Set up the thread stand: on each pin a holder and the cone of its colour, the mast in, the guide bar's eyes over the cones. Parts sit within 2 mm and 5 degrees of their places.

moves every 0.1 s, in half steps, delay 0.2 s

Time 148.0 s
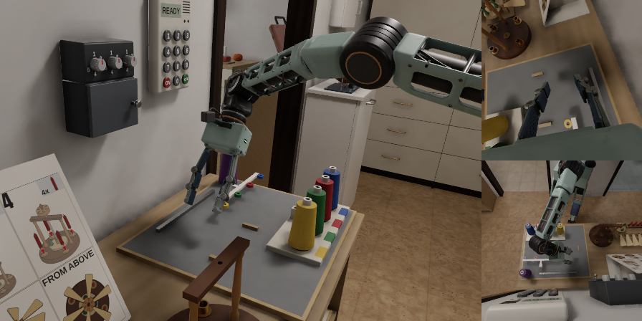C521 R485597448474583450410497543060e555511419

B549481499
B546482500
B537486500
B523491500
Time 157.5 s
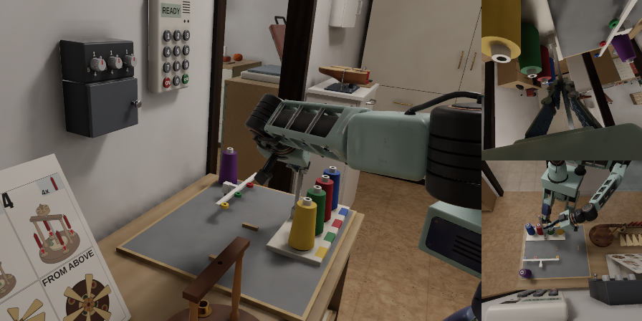C521 R539581463534557575409500542009e558526336

R500518500
R500518500
R500518500
R500518500
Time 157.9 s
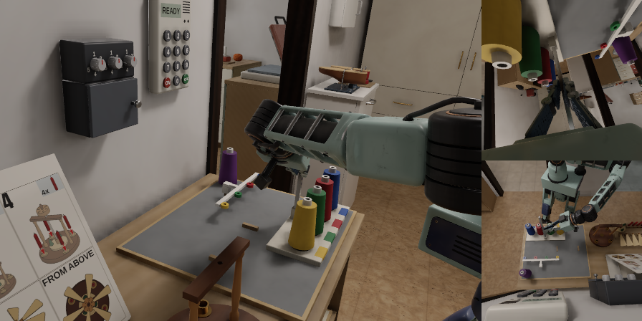C521 R539583463534557575409500542009e558527336

R500518500
R500520500
R499520502
R499518502
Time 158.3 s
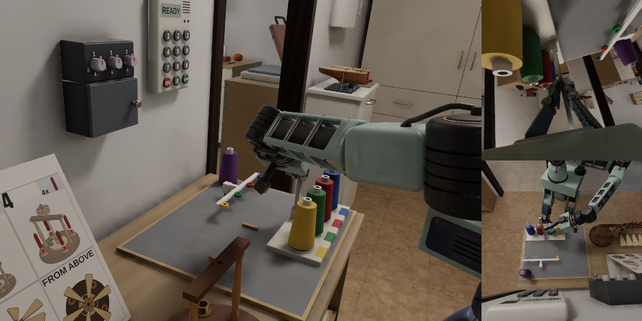C521 R539585463534556575409500542009e558528336

R500518500
R500520500
R500500500500500500500
R500500500497500500500
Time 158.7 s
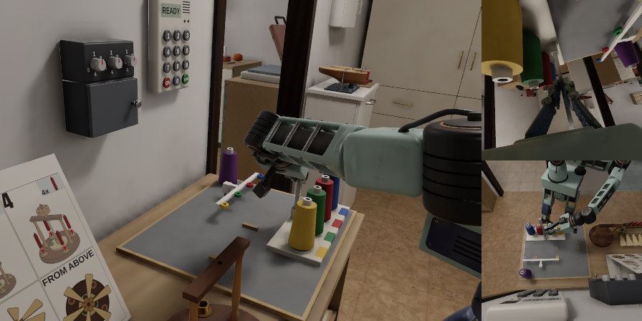C521 R539587463534556576409500542009e557530336

hold
hold
hold
hold
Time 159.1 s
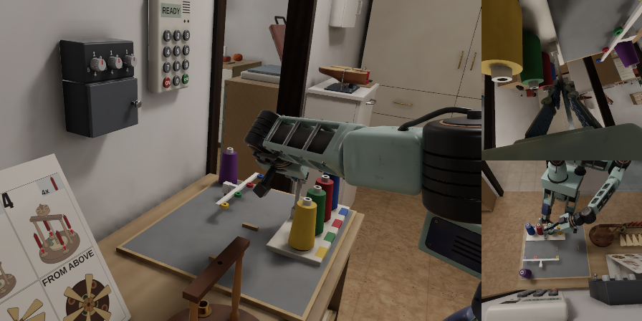C521 R539587463534556575409500542009e557529336

R498500499499500502529
hold
hold
hold
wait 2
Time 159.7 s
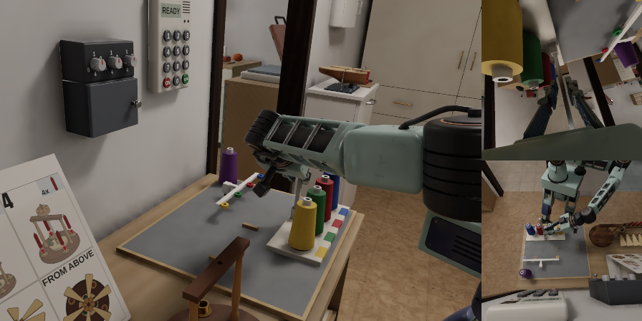C521 R538587463534557575409500542028e557528336

hold
hold
R498486493497504500500
R490470487492510504500
R484464488487518507500
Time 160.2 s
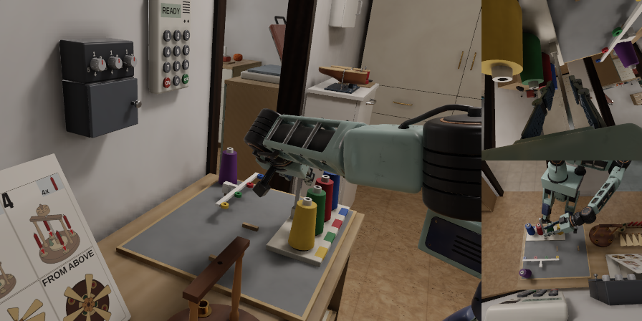C521 R538586462535558574410500543038e557527337

R482468491481524511500
R478476498480526512500
R478484505480528515500
R477494512480528515500
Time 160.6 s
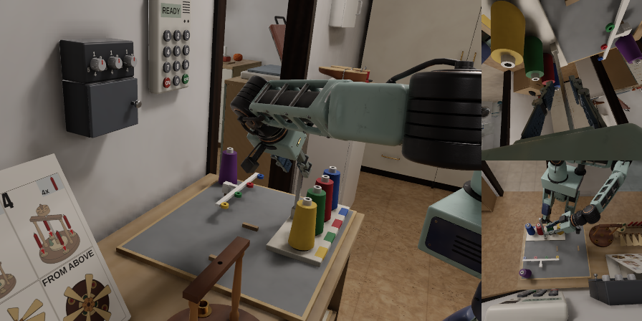C521 R534579460541569560417500556038e551516345

R476500517482526516500
R477506520482526519500
R479510519482528519500
R479512519484528520500e473482568
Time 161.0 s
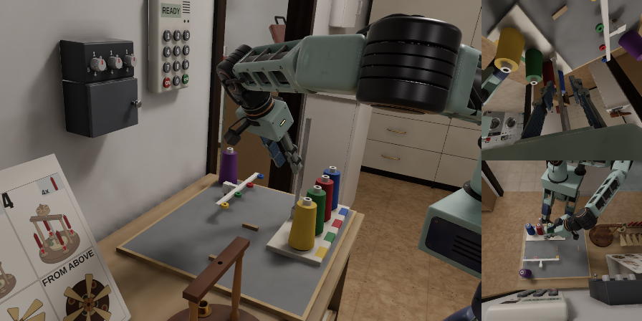C521 R530578463543579543429500570038e544509356

R479512519487526520500
R481512521488526521500
R481514521488526521500
R481512521490526522500
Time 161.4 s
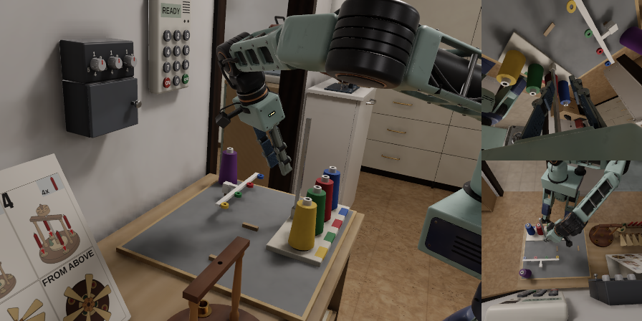C521 R525581468536590523448499585038e537504374

R481512521490528522500
R481512521491528524500
R480512522493526525500
R481512521494526523500
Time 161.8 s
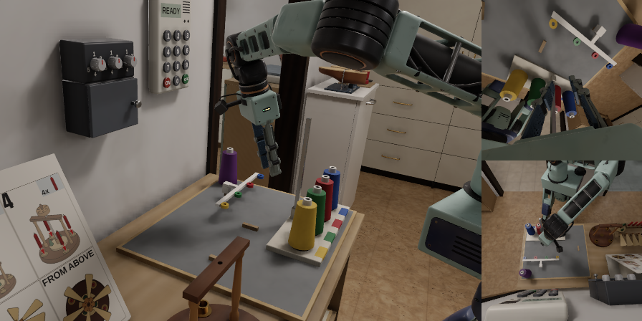C521 R521583472526596510464500593038e536501383

R481512521496526525500
R478512521497526526500
R478512521497528526500e500492523
R480512522498528524500
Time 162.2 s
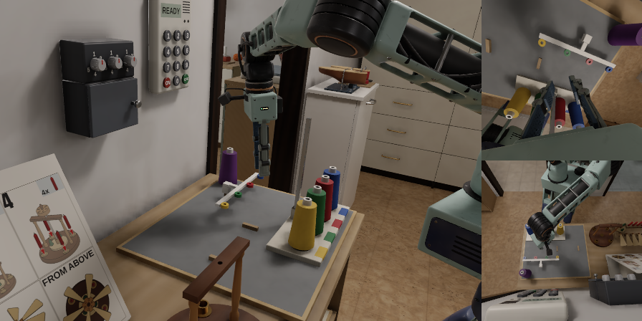C521 R517586476509600502484499599038e536497392

R480512522501526524500
R480512522503526525500
R481512521503526525500
R481512521504526524500
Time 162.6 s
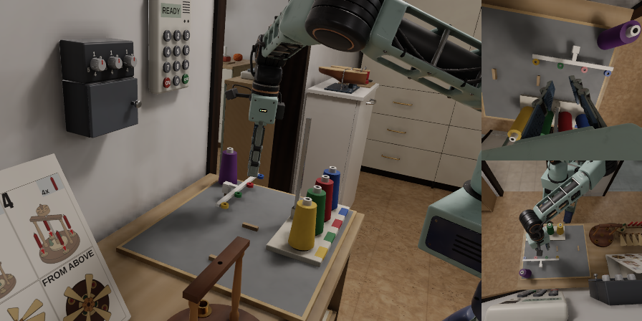C521 R512589482489599502507499600038e536495398

R480510522506528525500
R480512522507528523500
R480514525507526523500e498506496
R473520530508524522500
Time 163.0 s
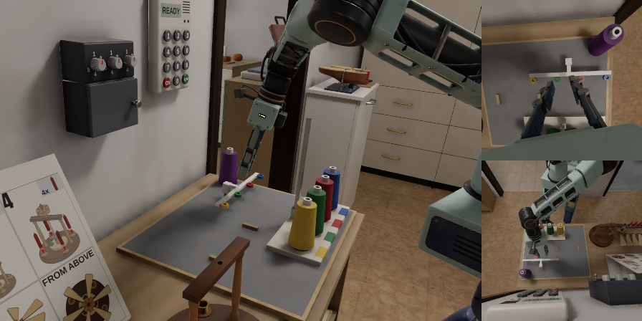C521 R507591487472596509528499596038e536493399

R471526533509522517500
R476526527507514511500
R483524517
R491514508
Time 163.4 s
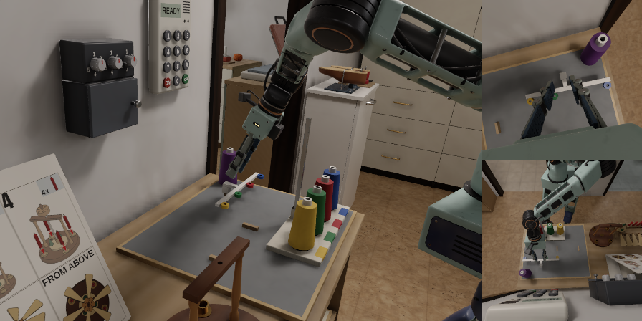C521 R502595492463591518542499591038e535496399

hold
hold
hold
hold
R496512502
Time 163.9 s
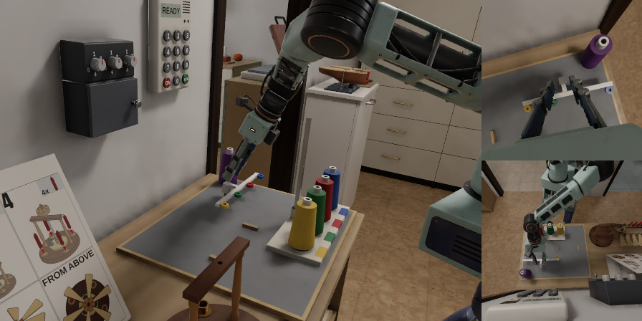C521 R501598494462590519542498591038e535499401

R492528504
R488542506499500502500
R488546506e490534512
R491538505
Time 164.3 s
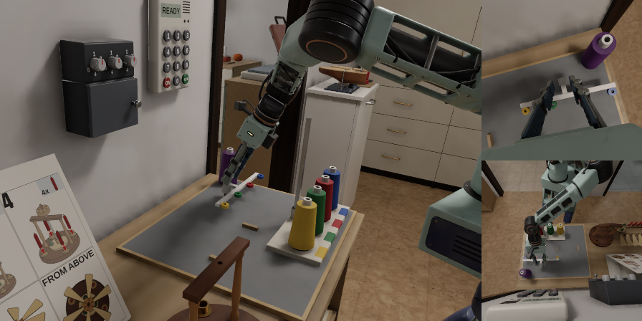C521 R499602494462590519542498591038e534500402

R492524504
R496512502
hold
R500502500
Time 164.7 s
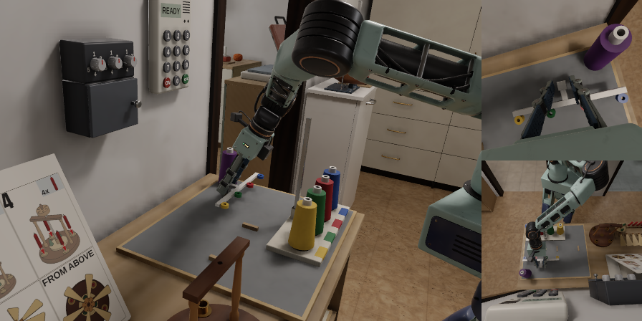C521 R497609495461590519542499591038e532506404

hold
hold
hold
R500500500500500500469
hold
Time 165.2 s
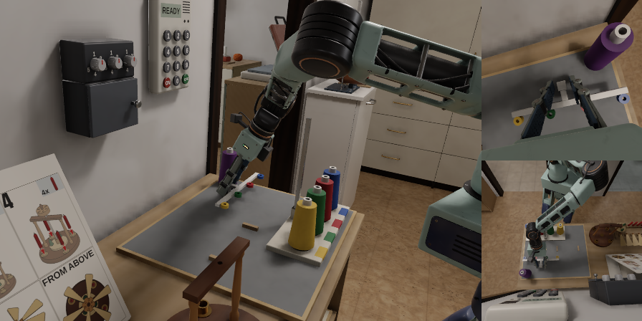C521 R497610495461590519542499591038e532507404

hold
hold
hold
hold
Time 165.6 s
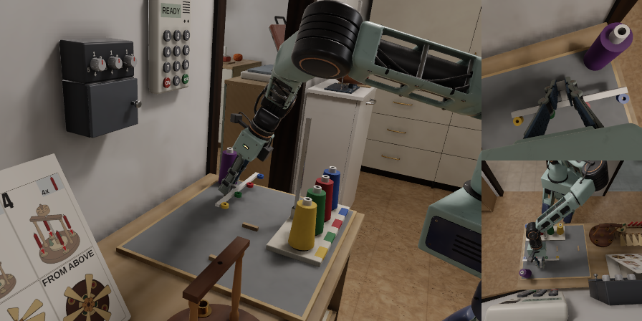C521 R497610495461590519542499591018e532507404

hold
hold
R500480500
R501456498
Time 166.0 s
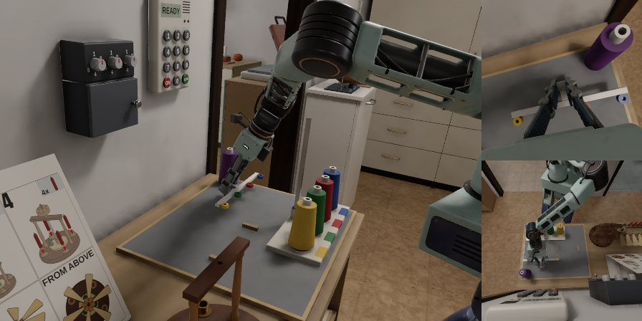C521 R497610495461590519542499591017e532507404

R509430492
R518412487e518444471
R529400483e523440465
R536398478500500497500e529436464
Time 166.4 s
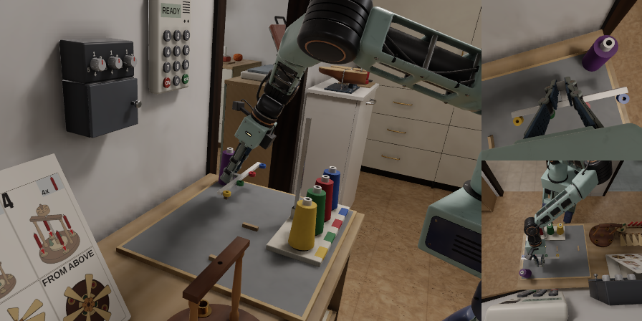C521 R499598494461590519542499591017e534501402

R537400476e532434467
R540400476498500496500e535438466
R541398474e537440466
R544400471497500498500e540444466
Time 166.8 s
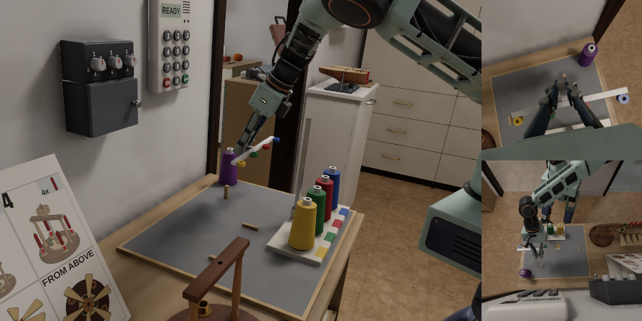C521 R507574489462591519542498591017e542483392

R548404469e542448464
R552408467497500498500e543454463
R560414463498500496500
R567424458
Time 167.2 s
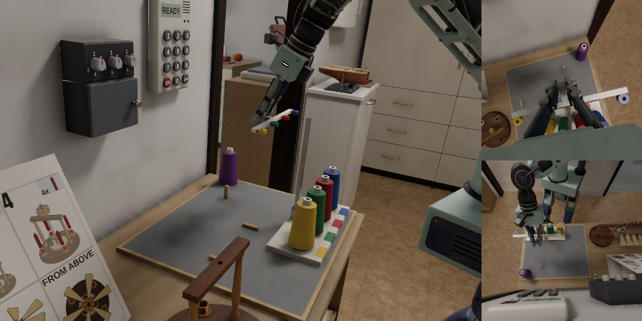C521 R516555483463591518542499591017e549474386

R574440452
R581458450497500498500e542480451
R572478455
R556498465
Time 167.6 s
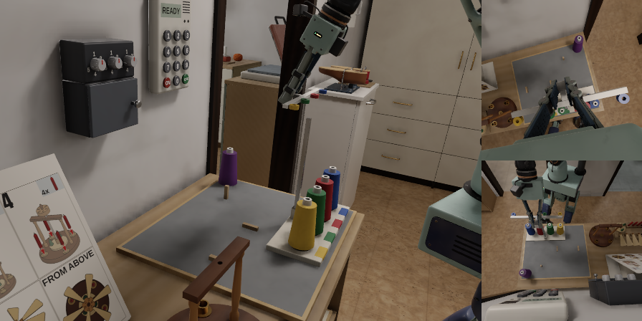C521 R534539473464592518542499591017e562465373

R532516479
R511524493
R500520500
R499510502
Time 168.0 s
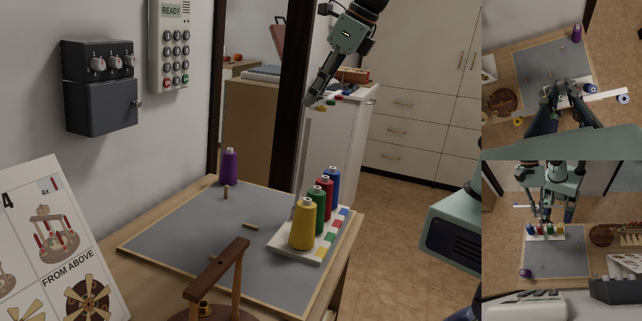C521 R542541468465592517542500591017e565464369

R502502501501500498500
hold
hold
hold
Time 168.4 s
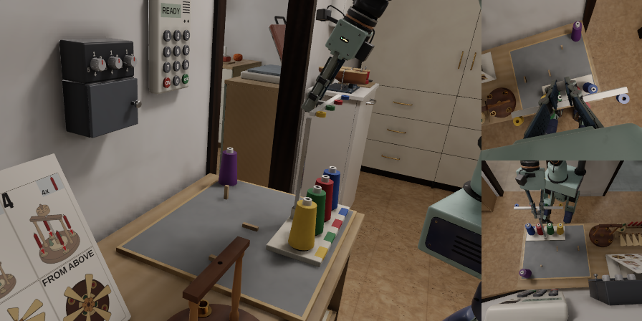C521 R542543468466592517542499591017e564465369

hold
R500508500
R502516501
R502518501
R502512501
R500506500
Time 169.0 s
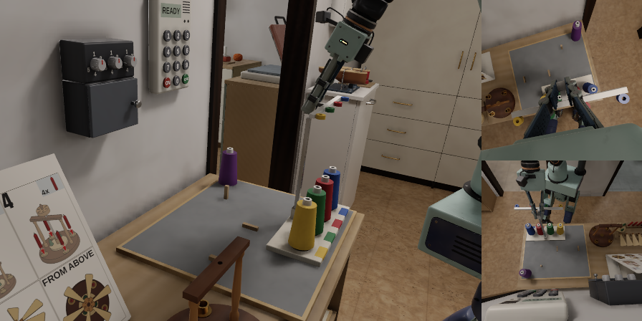C521 R542544468466592517542499591017e564465370

hold
hold
hold
hold
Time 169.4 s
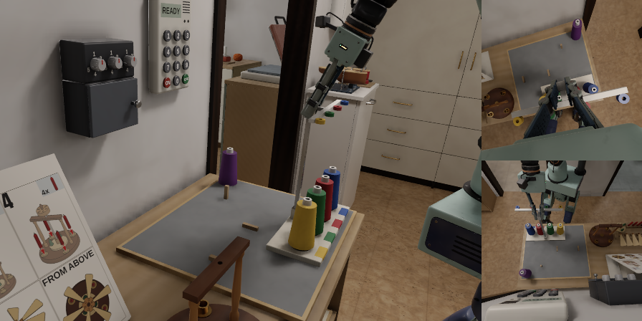C521 R542546468466592517542499591017e564465370

hold
R500500503
R500502503
R499506502
R500510500
R501516498
R500520497
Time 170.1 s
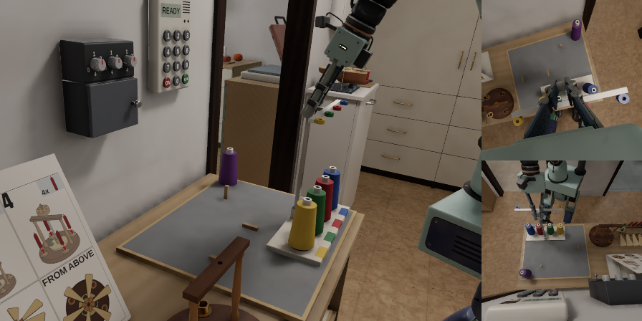C521 R542546469465592517542499591017e564464371

R499500502500500500500
R500500500498500499500
hold
hold
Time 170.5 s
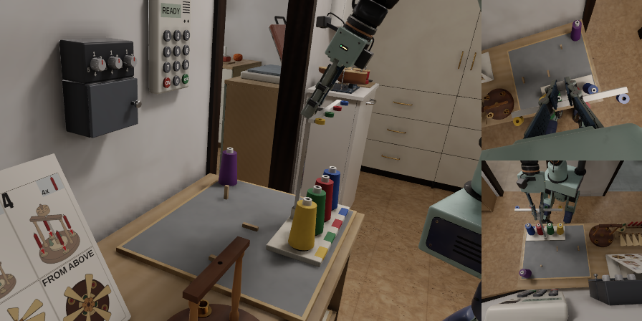C521 R542546469465592518543499590017e564464371

hold
hold
R500498500
R500496500498498499500
hold
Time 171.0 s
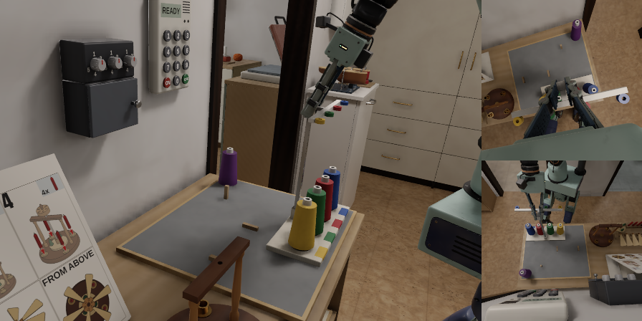C521 R542546469465592517543499590017e564464371

R500498500500500500500
hold
hold
hold
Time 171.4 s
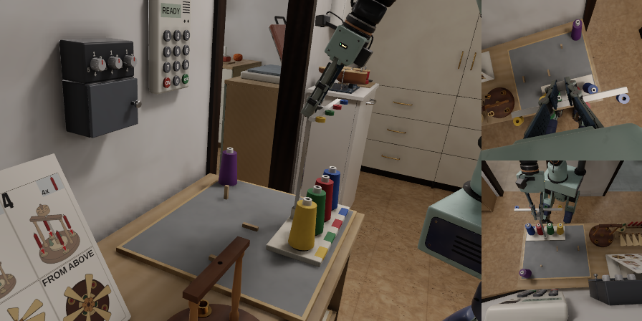C521 R542546469465592517542499591017e564464371

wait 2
R498500499
R498504499
R500510500
R502512501
R501514498
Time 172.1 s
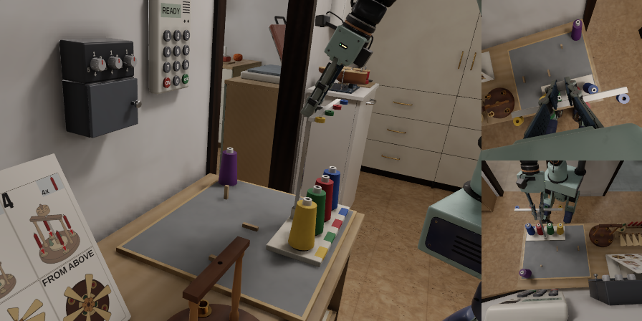C521 R542546469465592517542499591017e564464371

R500520497
R499500502500500500500
R500500500
hold
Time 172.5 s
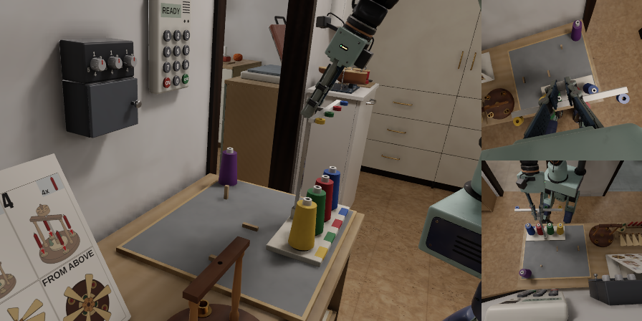C521 R542546469464592517542499591017e564464371

hold
hold
hold
R500500500498500499500
